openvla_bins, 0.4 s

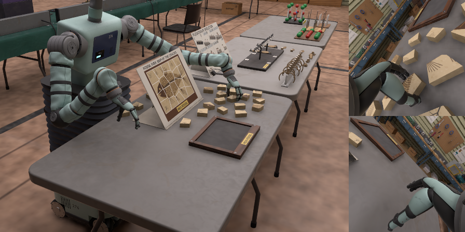R -188 26 1462, -2 90 44, 84 25 -48, 81, tips 13 -10 103, 18 89 104, 3 90 105. L 317 -102 1942, -1 90 43, -63 -34 70, 54, tips 13 -6 105, 18 -72 106, 3 -72 106. Base. Camera 771, 2 -90 -44

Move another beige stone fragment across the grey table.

128 128 128 128 128 128 255 128 128 128 128 128 128 128 128 128 118 107 127 128 137 133 175 128 128 128 128 127 128 128 126 128 128 128 128
